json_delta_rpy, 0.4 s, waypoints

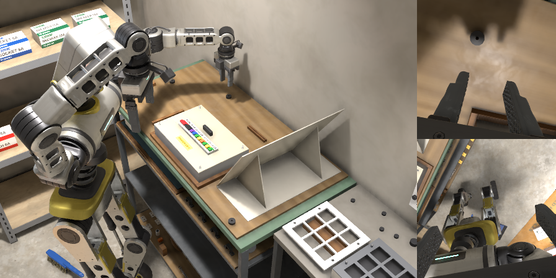R 297 -167 533, 0 0 -100, 0 -100 0, 110. L 383 592 129, 0 -1 -100, 73 -68 0, 42. Base. Camera 664 -1083 1281, -16 74 -66, 98 19 -3

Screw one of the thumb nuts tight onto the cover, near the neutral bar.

{"right": {"position": {"x": 0.1, "y": 0.0, "z": 0.0}}, "left": {"position": {"x": 3.8, "y": 37.4, "z": -55.4}, "rotation": {"roll": 0.5, "pitch": -0.1, "yaw": 12.2}}}
